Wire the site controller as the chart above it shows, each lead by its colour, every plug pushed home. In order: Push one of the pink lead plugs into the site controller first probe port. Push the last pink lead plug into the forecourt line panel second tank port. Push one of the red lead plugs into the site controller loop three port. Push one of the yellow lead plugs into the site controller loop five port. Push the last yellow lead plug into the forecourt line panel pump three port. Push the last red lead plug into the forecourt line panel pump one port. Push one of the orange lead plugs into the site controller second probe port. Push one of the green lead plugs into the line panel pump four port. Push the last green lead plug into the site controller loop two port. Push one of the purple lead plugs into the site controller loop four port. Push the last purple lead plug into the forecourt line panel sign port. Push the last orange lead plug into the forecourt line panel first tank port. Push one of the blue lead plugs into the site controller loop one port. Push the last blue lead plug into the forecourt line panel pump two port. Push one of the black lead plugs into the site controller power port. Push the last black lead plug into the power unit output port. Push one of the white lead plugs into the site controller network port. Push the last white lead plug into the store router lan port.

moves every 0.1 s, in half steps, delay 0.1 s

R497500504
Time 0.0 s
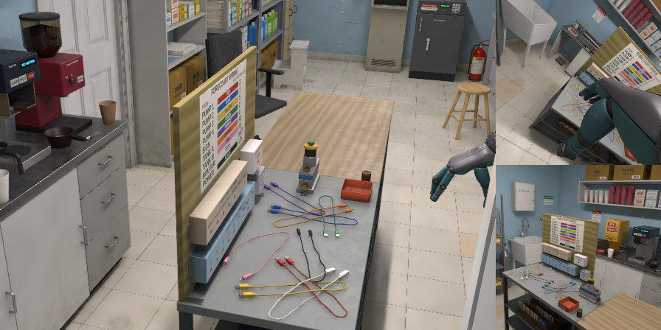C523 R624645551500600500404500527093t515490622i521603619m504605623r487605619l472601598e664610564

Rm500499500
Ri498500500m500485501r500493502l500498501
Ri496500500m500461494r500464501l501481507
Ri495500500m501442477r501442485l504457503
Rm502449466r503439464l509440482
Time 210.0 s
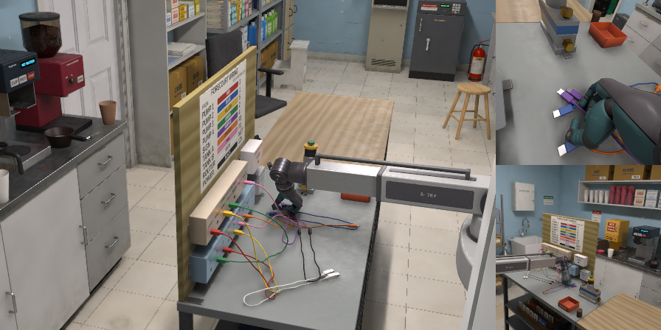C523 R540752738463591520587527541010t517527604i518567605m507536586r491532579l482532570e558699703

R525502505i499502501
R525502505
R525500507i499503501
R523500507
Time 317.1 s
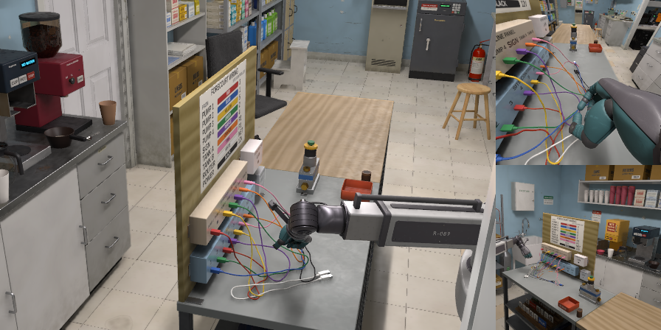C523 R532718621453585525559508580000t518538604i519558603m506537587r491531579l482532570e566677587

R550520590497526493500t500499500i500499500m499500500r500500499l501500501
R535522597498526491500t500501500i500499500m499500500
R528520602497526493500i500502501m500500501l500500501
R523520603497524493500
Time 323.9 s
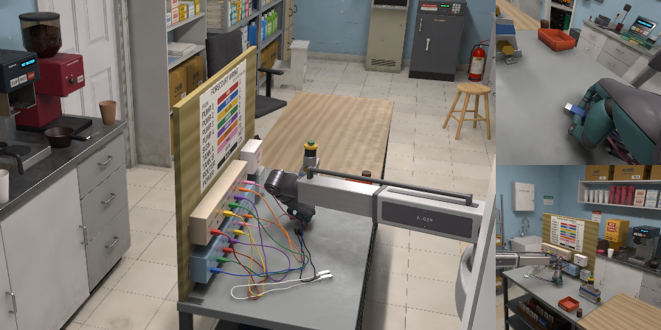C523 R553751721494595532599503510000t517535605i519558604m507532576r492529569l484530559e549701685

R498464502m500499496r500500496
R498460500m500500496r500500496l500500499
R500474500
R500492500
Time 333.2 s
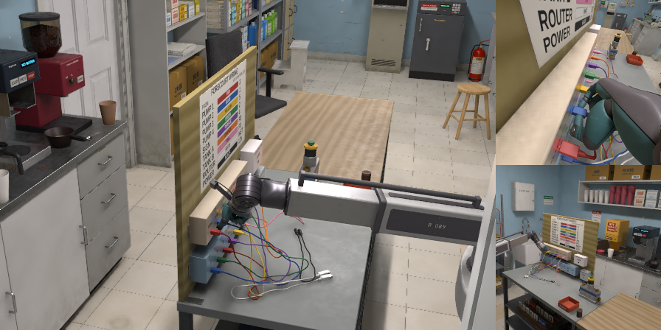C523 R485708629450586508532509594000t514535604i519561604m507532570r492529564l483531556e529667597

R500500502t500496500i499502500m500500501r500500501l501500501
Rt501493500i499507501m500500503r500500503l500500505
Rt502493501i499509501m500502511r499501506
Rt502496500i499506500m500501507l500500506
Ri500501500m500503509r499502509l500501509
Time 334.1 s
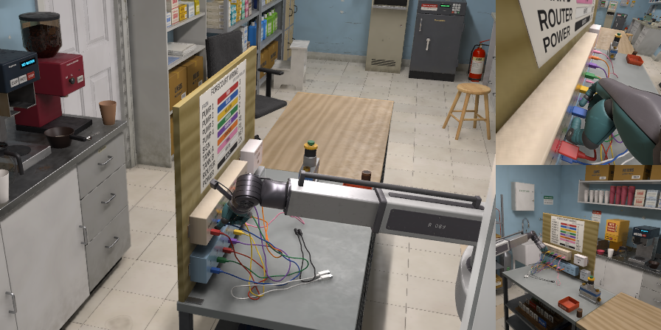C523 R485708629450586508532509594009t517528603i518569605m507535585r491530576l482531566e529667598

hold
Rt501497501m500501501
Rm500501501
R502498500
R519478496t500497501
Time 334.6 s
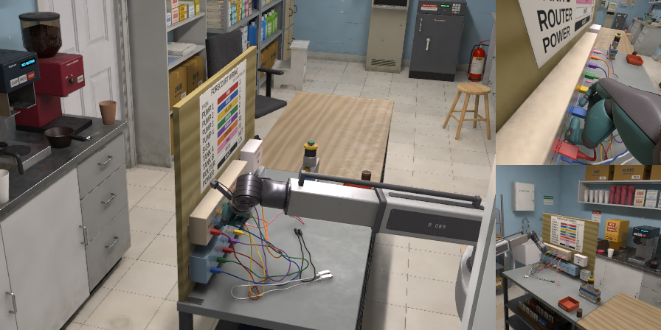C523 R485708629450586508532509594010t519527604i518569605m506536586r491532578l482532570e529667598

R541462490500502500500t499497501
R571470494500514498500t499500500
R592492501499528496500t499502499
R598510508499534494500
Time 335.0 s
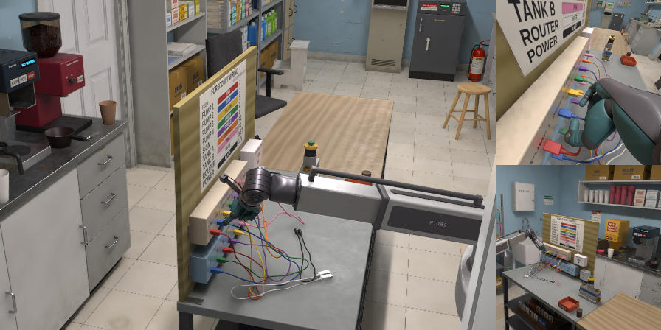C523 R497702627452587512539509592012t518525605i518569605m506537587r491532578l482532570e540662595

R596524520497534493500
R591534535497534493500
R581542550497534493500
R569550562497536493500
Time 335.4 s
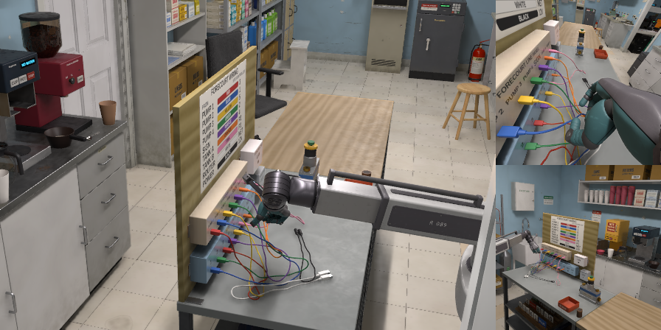C523 R518708633459589522561509579011t518527604i518569605m506537587r491532578l482532570e550668599

R559554570495536493500
R553554577495536495500
R549554578497534495500
R547554577497534495500
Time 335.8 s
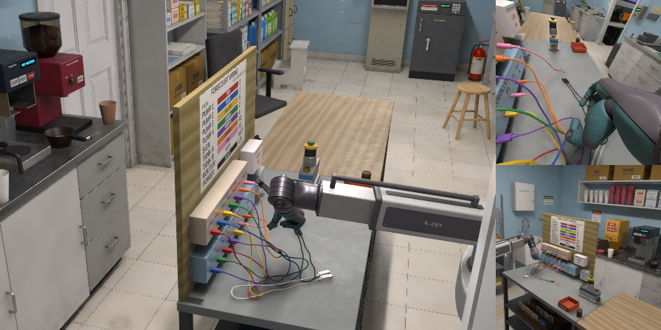C523 R532720648469591529580509560011t518527604i518569605m506537587r491532578l482532570e552677614

R547554577495534495500
R547554575495534495500
R547554575495534497500
R542558574495532497500
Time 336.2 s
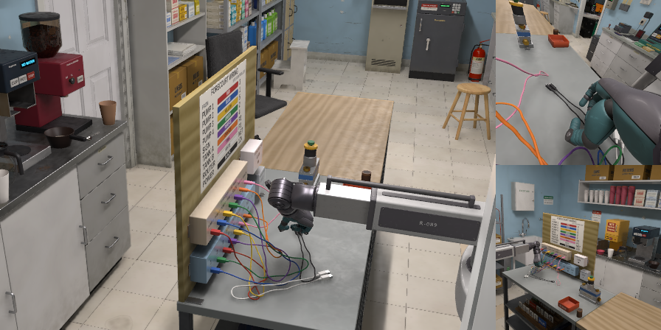C523 R543732665480592532593508537011t518527604i518569605m506537587r491532578l482532570e553686632

R531558568496530497500
R512554550498520498500
R496544530498508498500
R493526515
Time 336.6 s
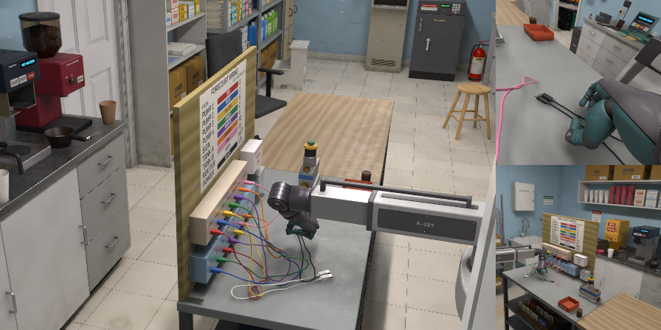C523 R549744678487594533598507519011t518527604i518569605m506537587r491532578l482532570e551696645

R495510505500500500500
R498502502
hold
hold
hold
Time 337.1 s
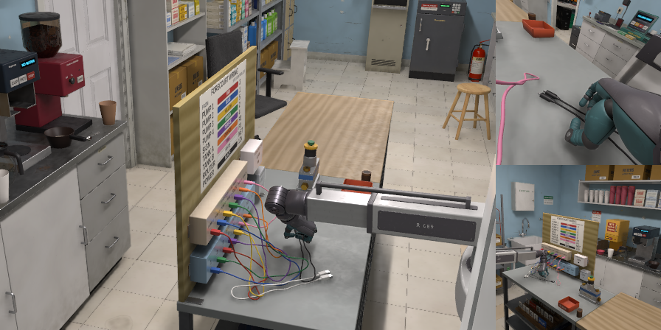C523 R548747679487594533598507518011t518527604i518569605m506537587r491532578l482532570e551697645

hold
hold
R498500500
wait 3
R496516501
R491532502
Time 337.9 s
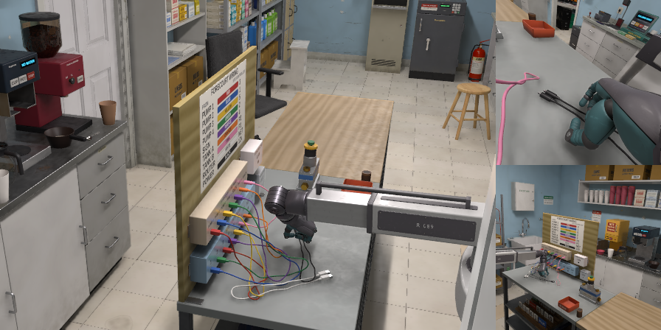C523 R548747679487594533598507518011t518527604i518569605m506537587r491532578l482532570e550698645

R492530509
R497524514
R498516518
R497512522
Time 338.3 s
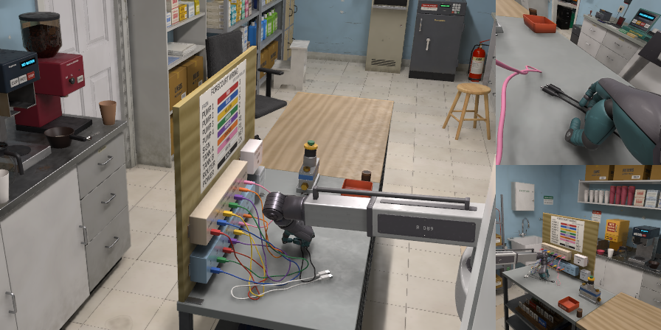C523 R546753681487594533598507518011t518527604i518569605m506537587r491532578l482532570e549703647

R499508522
R504504521
R508502522
R512502523
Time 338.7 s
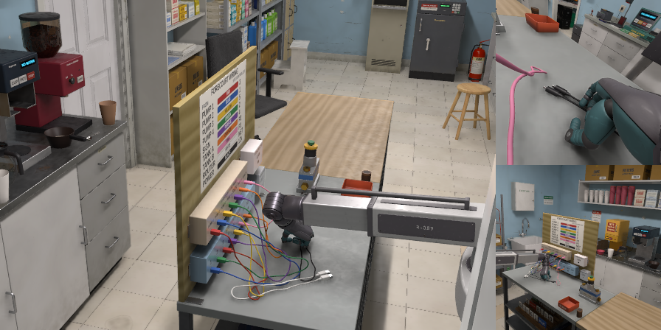C523 R547754685487594533598507518010t518527604i518567605m506537587r491532578l482532570e549704652

R515502524
R517500526i499502501
R512500529
R506500532i499502501
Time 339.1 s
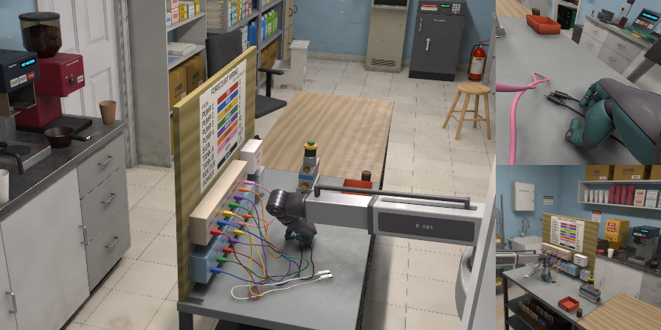C523 R550754691487594533598507518010t518527604i518568605m506537587r491532578l482532570e552704656

R497500532
R492500527
R489502522
R488502516
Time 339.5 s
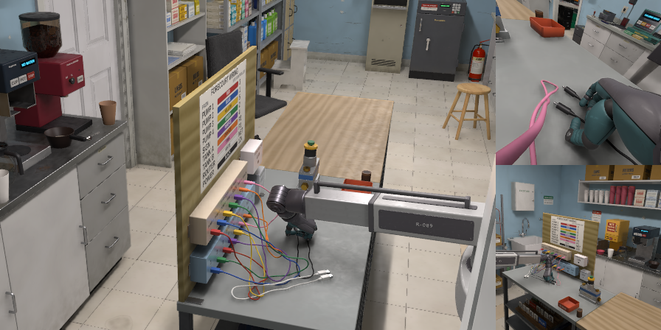C523 R550754697488594533598507518011t518527604i517569605m506537587r491532578l482532570e551704661

R490502510
hold
hold
hold
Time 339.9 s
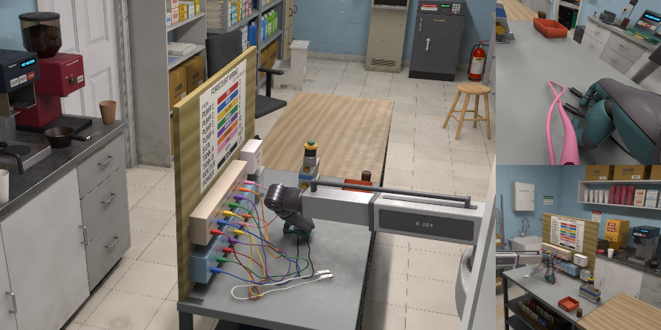C523 R548754699488594533598507518011t518527604i517569605m506537587r491532578l482532570e550704662

hold
R500494502t500502500i500497500
R500488502500502500500t500504499i501496498m500499499r500499498l500501500
R496490511502506500500t501510497i502489495m500498496r500499496l501500497
R494498521502508500500t501515494i503485492l501499496
R495506515502506500500t500497501i500501501m500501502r500500501l500500502
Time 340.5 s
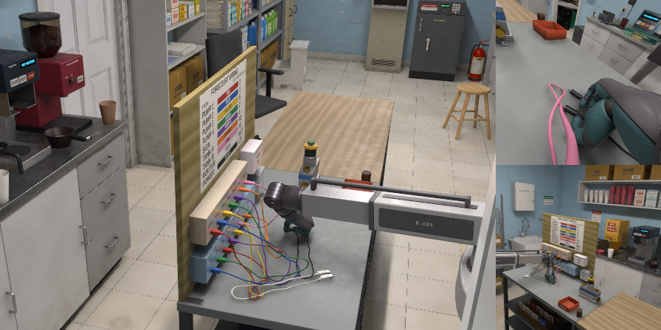C523 R548752700488593534599507516000t518534602i519561602m506535584r491531576l482532568e548703665

R497512505t499493503i498508504m500501503l500501502
R498514500l500501502
R500512500t500498501i500498501l500501502
R500510500t500503500i500496500
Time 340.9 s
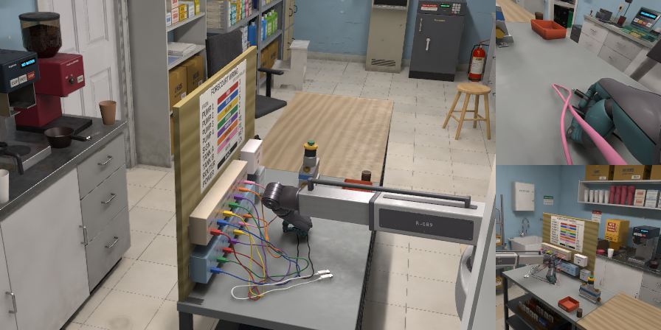C523 R547755702489593535599507514005t517530604i518565604m506536586r491531578l482532569e548705666

R498510502t500505500
Ri500497501l500500501
R498508502
Ri500501502
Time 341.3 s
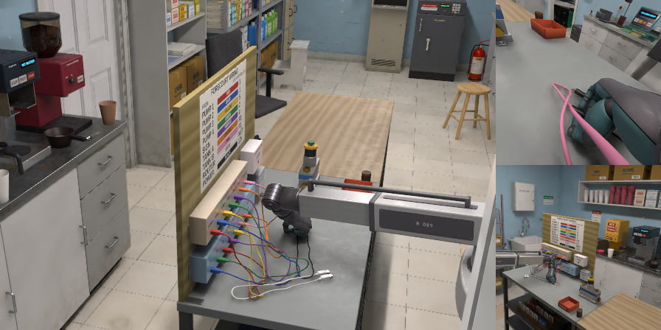C523 R548755702489593535599507514000t518534604i519559603m506536586r491531579l482533571e548705666

Rt501505497i501496498m500500499r500499497l501500499
Rt501512494i502490494m500498496r500499496l501499496
Rt502517490i503485490r500499496l502499496
R498498500m500498496r500499496l502499496
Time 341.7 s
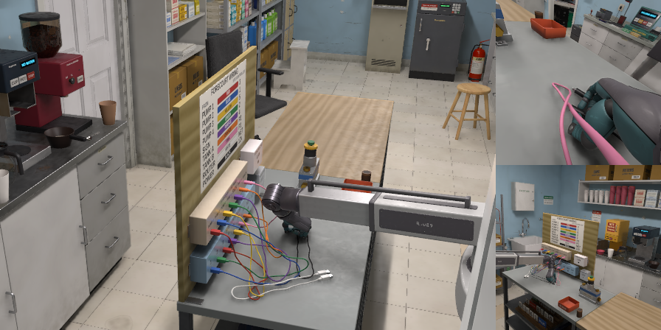C523 R548755702489593535599507514000t518536602i519557602m506535584r491531576l482532568e548705666

R500490500t501517491i503484490m500498496r500499496l502499496
R500484502t501516491i503486492m500499496r500499496l501499496
R500480502t501511493i502490494m501499496r500499496l501499496
R500474500t501507495i501493496m501499496r500499496l501499496
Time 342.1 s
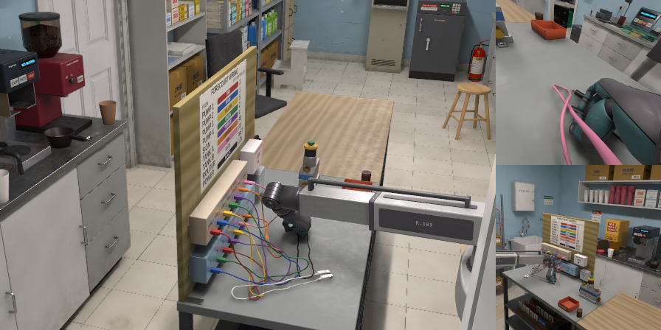C523 R547753702489593535599507514000t517537604i519557603m506533579r492529572l484530563e548702666

R500468500m500499496r500499496
R498462500m500499496r500499496l500500498
R498462502m500499496r500499496
R500476502
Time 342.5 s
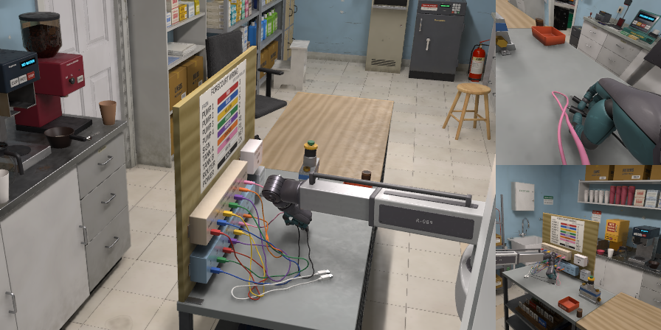C523 R547745701489593535599507514000t518537604i519557603m507532575r492528568l484530559e548695665

Rm500500497r500500497l500501499
hold
hold
R518478500m500501498r500501497
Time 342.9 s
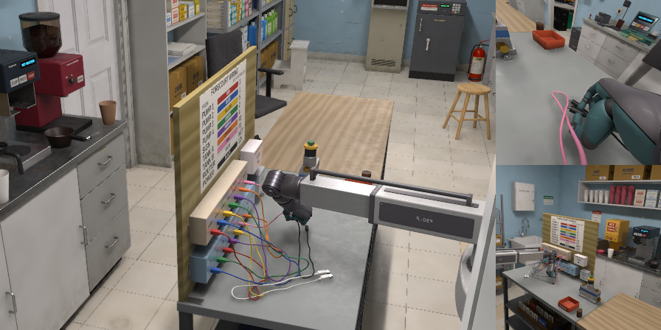C523 R548743702489593535599507514000t518537604i519558603m507532571r492528566l483531557e548695666

R534456503
R519446526500494500500
R489450551502488500500
R466470556504478501500
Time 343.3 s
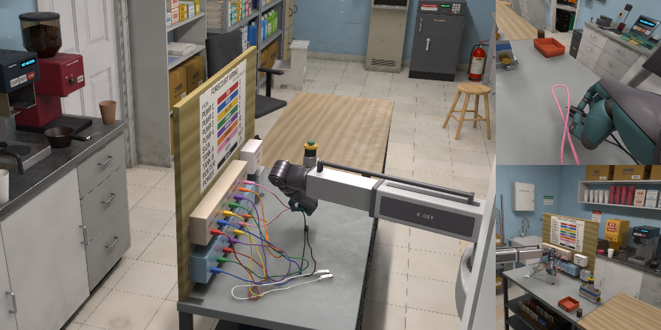C523 R551733707487593534598507518000t518537604i519558603m507533570r492529565l483531557e552686669

R456492546506468501500t501509494i502490494
R460502535508464502500t501511493i502489493
R466506527508462502500t502513491i503487491
R471506522507462504500t502516489i503484489
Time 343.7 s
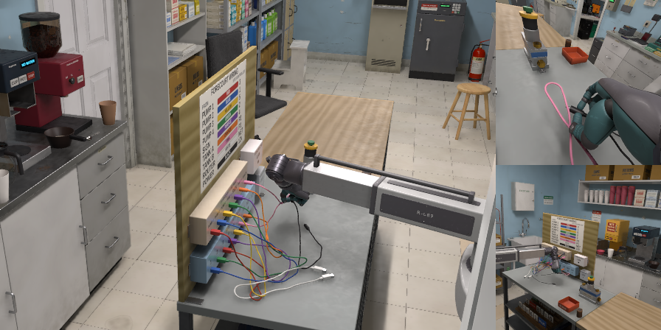C523 R542732716477591534590506543000t518537604i521557603m507533570r492529565l483531557e551686671

R474506519507462504500t502518488i501483488
R476508517505462503500t502519487i503483487
R478508516505462505500
R479508514505462505500
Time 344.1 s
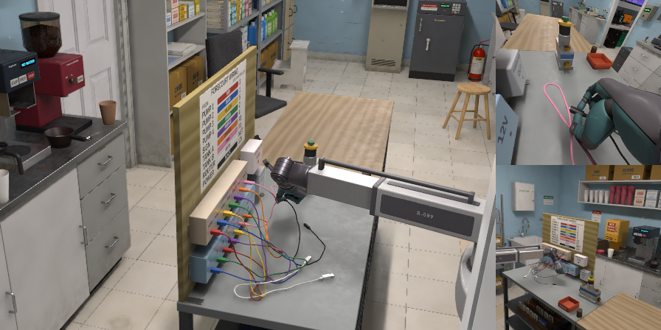C523 R536733720466589529574506567000t517537604i520556603m507533570r492529565l483531557e556688671

R479508512505462505500
R480508510505462507500
R482508508505462507500
R482510506505462507500
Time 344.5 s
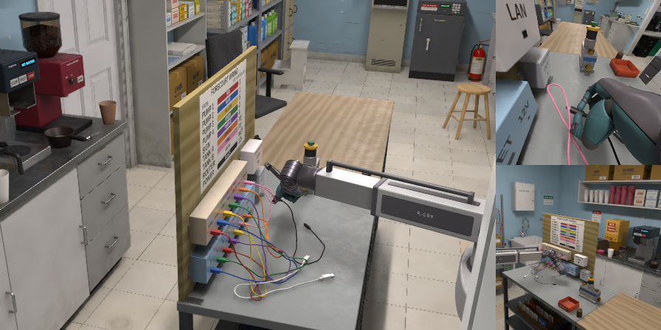C523 R531735722455587521551506586000t516537605i520556603m507533570r492529565l483531557e563691672

R480512506503462507500
R474518505503468507500
R465522503501474504500
R454522505502484502500
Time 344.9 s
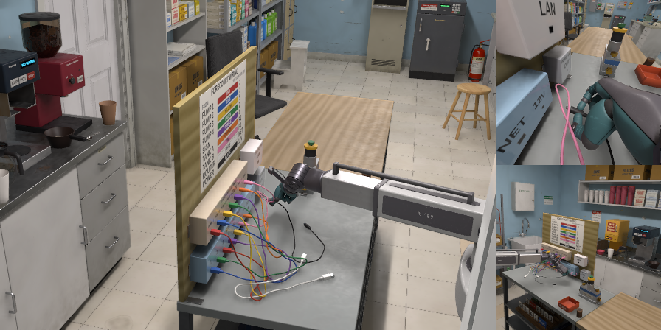C523 R525738722448585510529506596000t516537605i520556603m507533570r492529565l483531557e566695675

R454518507
R469510504500500502500t503516490i502486491r500500498l501500500
R487504501t502511493i501490494l500500499
R496502501t502509494i501492495
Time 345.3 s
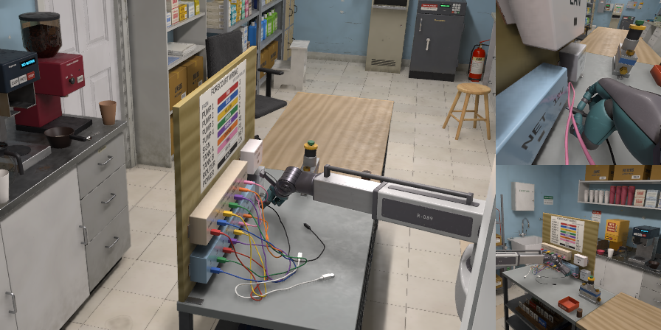C523 R518741723447584509526506596000t516537605i521556603m507533570r492529564l483531556e561697677

Rt502510494
Rl501500501
hold
hold
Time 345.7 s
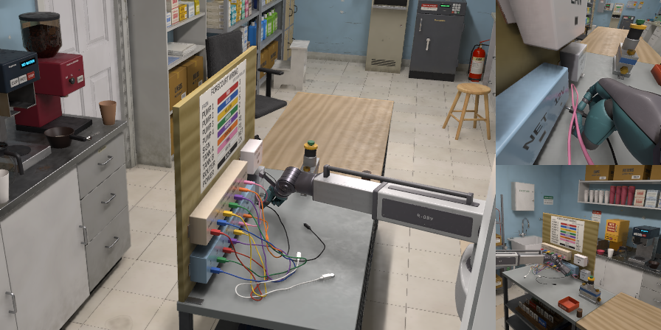C523 R518741723447584509526506596000t517537605i519556603m507533570r492529563l483531556e561697677

R498496502497506495500
R496494501494514491500
R493494503494516491500
R493494503496516491500
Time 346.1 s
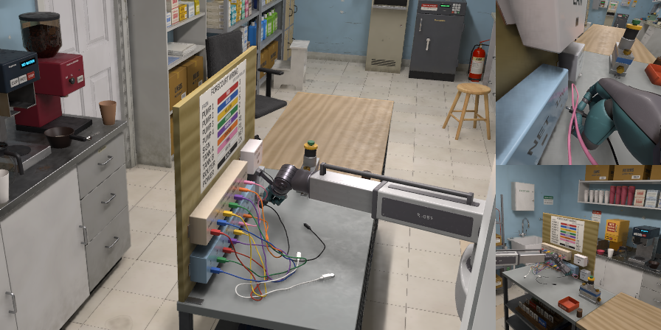C523 R517740724452587511535508593000t517537605i519556603m507533570r492529563l483531556e556695677

R491496502497510495500
R489500502
R491500502
R493500503
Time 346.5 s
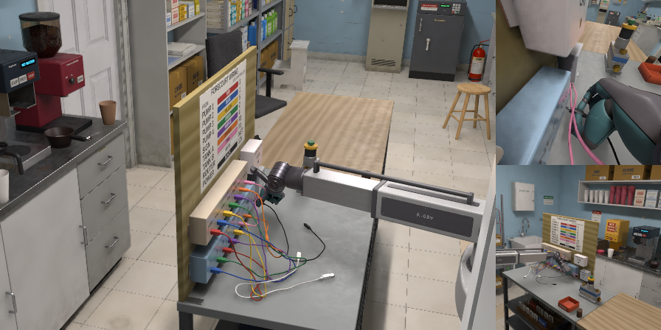C523 R516740724454588512539508592000t517537605i519556603m507533570r492529563l483531556e552694678

R493500503
hold
R496500501t502512493i502489494
Rt503514491i503488492
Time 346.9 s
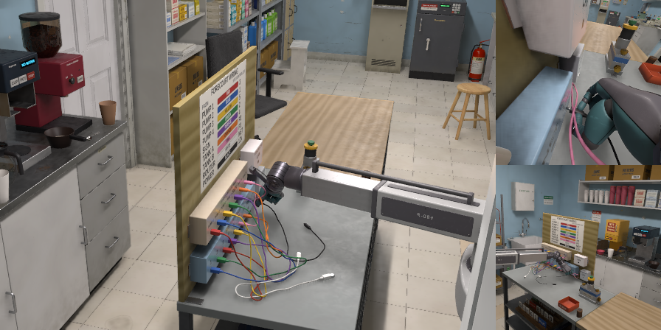C523 R515739724454588512539508592000t516537605i520556603m507533570r492529563l483531556e551694678

Rt503516490i503486491
Rt503517488i503485489
Rt504519487i504484488
Rt504520486i504483487
R498500502500500498500
R498498502503500496500
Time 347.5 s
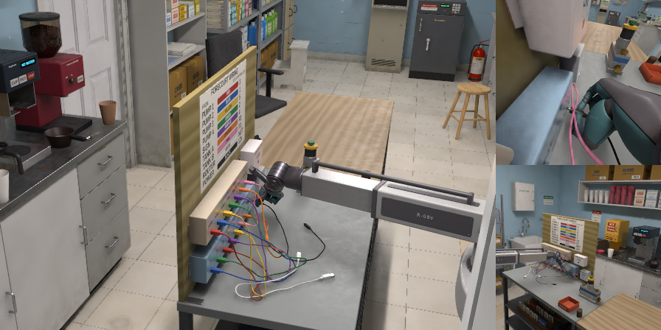C523 R515739724454588512539508592000t516537605i519556603m507533570r492529563l483531556e551694678

R498496502504500499500
R497498504498500502500
R497498504491500502500
hold
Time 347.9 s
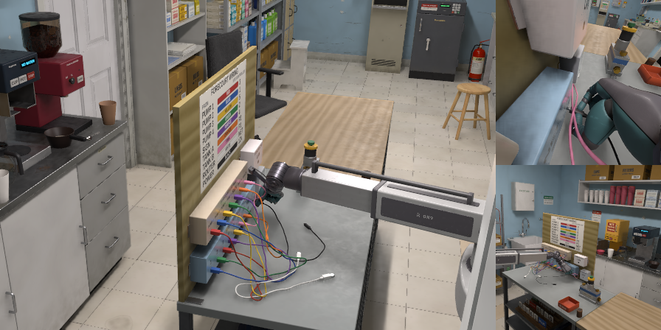C523 R515739724454588511539508592000t516537605i519556603m507533570r492529563l483531556e551693679

R498500502502500500500
R498500502504500499500
hold
hold
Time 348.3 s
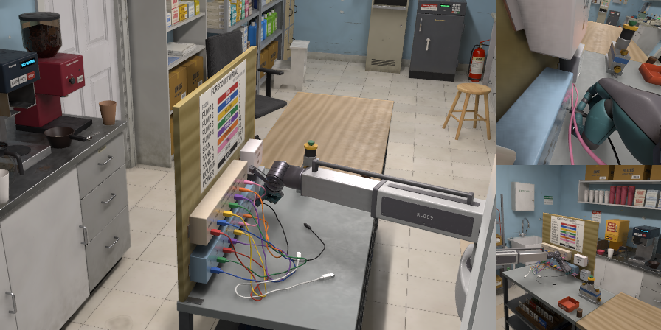C523 R515739724454588512539508592000t516537605i519556603m507533570r492529563l483531556e551693678

R506500501
R513500499
R513500497t503518487i503484488
R511500498t503514491i503488492
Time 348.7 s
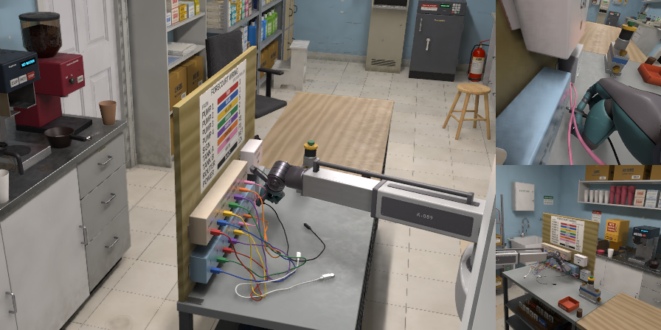C523 R517739724454588512539508592000t516537605i519556603m507533570r492529563l483531556e553693678

R506500499t502510494i501491495
hold
hold
hold
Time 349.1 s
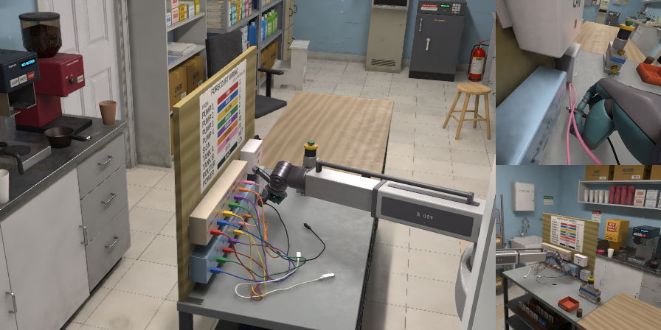C523 R518739724454588512539508592000t517537605i519556603m507533570r492529563l483531556e554693677

hold
hold
hold
R498500502500494498500
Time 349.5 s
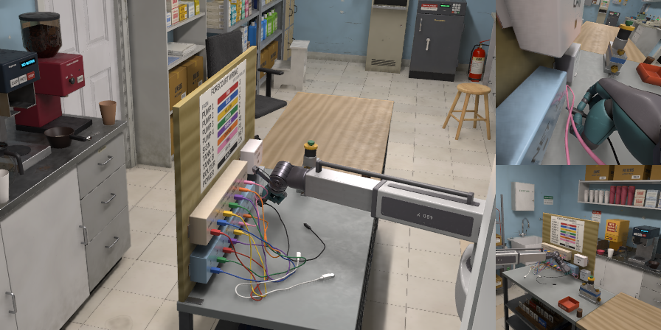C523 R518739724454588512539508592000t517537605i519556603m507533570r492529563l483531556e554693677

R496500501501486496500
R493500503501484496500
R493500503501484496500
R495500503
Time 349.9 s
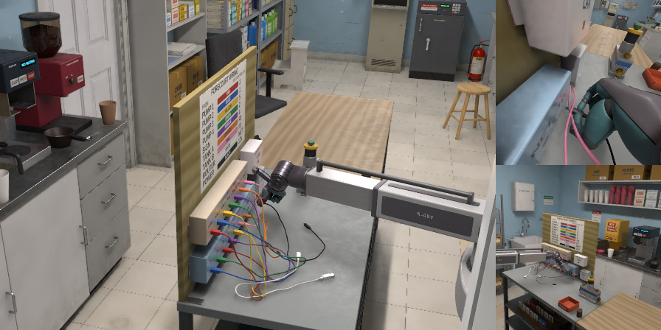C523 R517739724456590507529506596000t517537605i519556603m507533570r492529563l483531556e555693679

R496500501
R498500502
hold
hold
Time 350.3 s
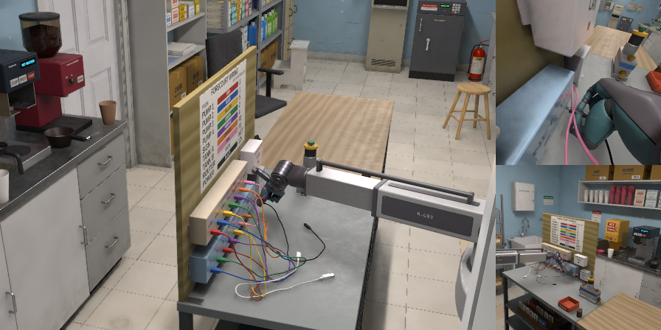C523 R516739724456590507528506596000t517537605i519556603m507533570r492529563l483531556e555693679

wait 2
R496500501
hold
R495502503
R493500503
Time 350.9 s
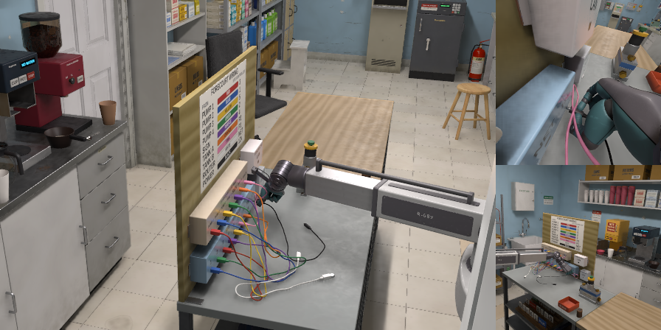C523 R516739724456590507528506596000t517537605i519556603m507533570r492529563l483531556e554693680

hold
R496500501t502511493i502490494
Rt502513492i502489493
Rt503515490i503487491
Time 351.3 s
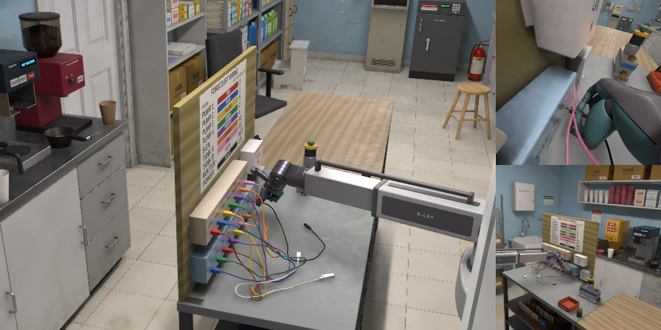C523 R515739725456590507528506596000t517537605i520556603m507533570r492529563l483531556e553693680

Rt503517489i503485490
Rt503518487i503484488
Rt503520486i504483487
hold
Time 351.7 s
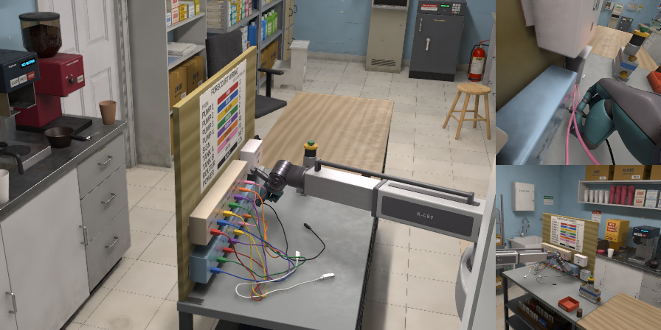C523 R515739724456590507528506596000t517537605i519556603m507533570r492529563l483531556e553693680

hold
R492500500500500502500
R487498501501502506500
R487498501502504511500
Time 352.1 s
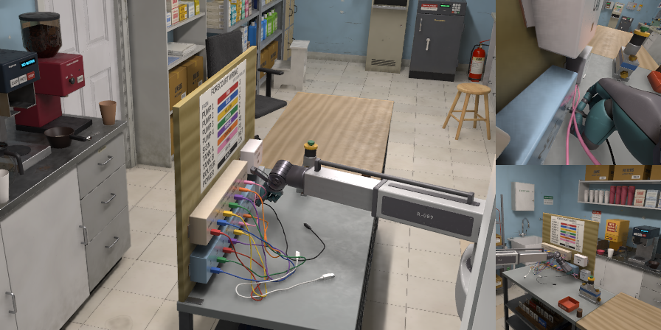C523 R514739725454589507528507596000t516537605i519556603m507533570r492529563l483531556e553693680

R485500501504504511500
R483502503505506513500
R481502502505506513500
R481502502503506513500
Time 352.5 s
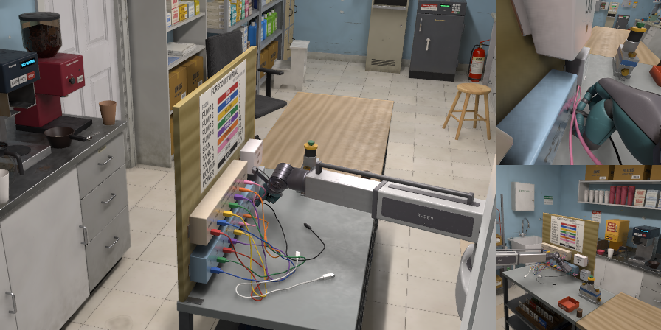C523 R513739725447584513532506595000t514537604i519556604m507533570r492529563l483531556e554696678

R481500502503506513500
R484502501502504509500
R484504501501500504500
hold
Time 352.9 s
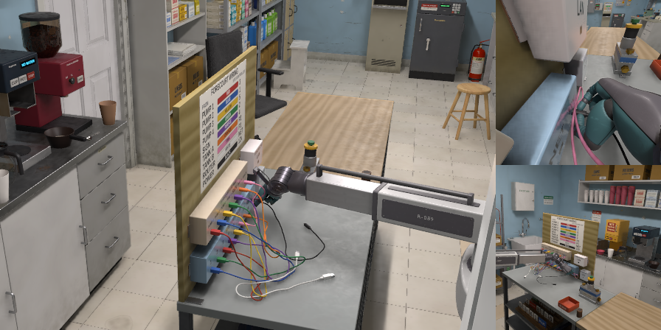C523 R512738725442580516534507594000t512538604i519557604m507533570r492529563l483531556e555697677

hold
R492502500500494500500i504482486l500500501
R498502500500490500500t507513492i503488491m500500503r499500503l500501504
R500502500500492500500t504500498i500501498m500501510r499500505l500500505
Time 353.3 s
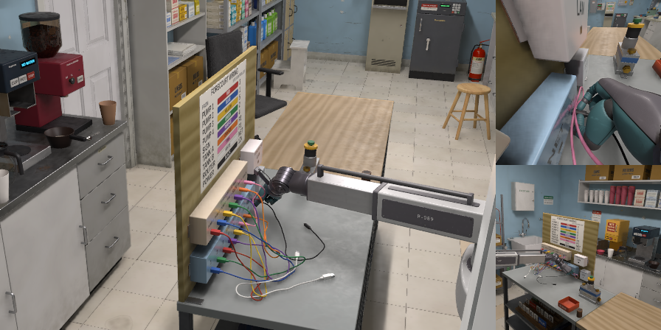C523 R512738725441579514531507595000t513537604i519557604m507533570r492529564l483531557e556697677

R498502500t503493500i498510501m499503514r499502511l500500511
Rt503490501i498512502m499503512l499501511
Rt502488501i498512502
Rt502491500i499508501m500501503r500501503l500502505
